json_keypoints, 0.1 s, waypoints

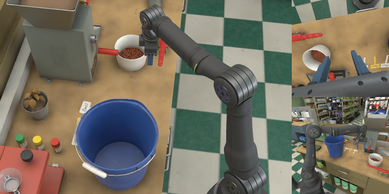R 588 -14 1142, 5 -3 -100, -77 63 -6, 55. Camera -215 653 2401, 43 -35 -83, -61 -79 2
{"arm": {"points": [581.8, -10.6, 1262.1, 616.8, -37.6, 1144.4, 558.6, 9.9, 1140.3]}}

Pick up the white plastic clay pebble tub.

{"arm": {"points": [606.9, -17.7, 1239.7, 645.9, -41.5, 1122.6, 583.1, -0.4, 1117.5]}}
